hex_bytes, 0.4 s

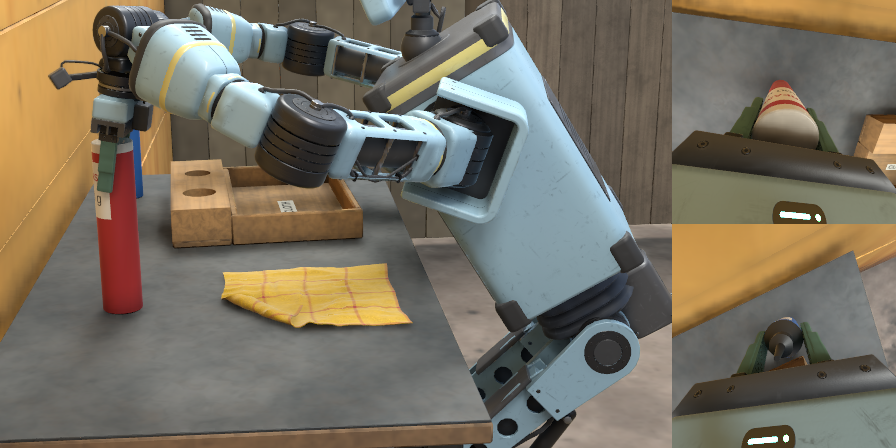R -420 438 2185, -34 94 4, 13 0 99, 46. L -323 376 1543, -17 98 1, 6 0 100, 58. Base. Camera 572, 0 28 96, 100 1 0

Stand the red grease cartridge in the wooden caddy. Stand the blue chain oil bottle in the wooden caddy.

8317FB779800800800ADD8137FA78E800800800915800800800
